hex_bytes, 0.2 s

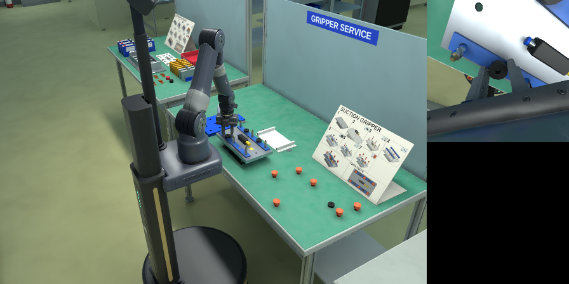R 22 1048 1699, 0 100 0, 97 0 -24, 32. Base. Camera 1140, -3 54 84, 100 5 0

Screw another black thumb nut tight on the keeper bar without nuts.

8028077F98008008009B5800800800
